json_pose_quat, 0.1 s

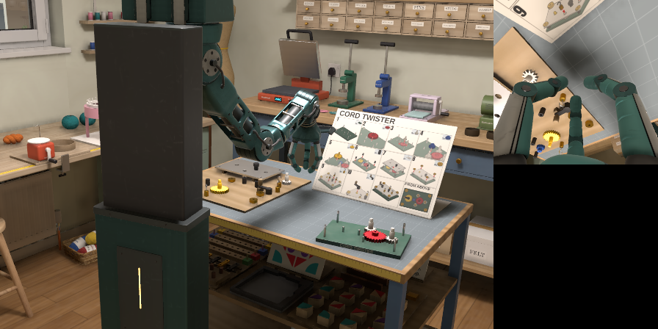R 618 -120 100, 0 0 -100, -98 -19 0, 28, tips 0 -22 153, 19 11 153, -19 11 153. Base. Camera -1104 -643 651, 88 37 -29, 40 -92 2
{"arm": {"position": [0.618, -0.120, 0.100], "rotation": [0.002, 0.772, -0.635, 0.001], "gripper": 0.028, "thumb": [0.000, -0.022, 0.153], "index": [0.019, 0.011, 0.153], "middle": [-0.019, 0.011, 0.153]}, "base": [0.000, 0.000, 0.000]}

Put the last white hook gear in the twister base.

{"arm": {"position": [0.652, -0.078, 0.099], "rotation": [0.001, 0.772, -0.635, 0.003], "gripper": 0.027}}
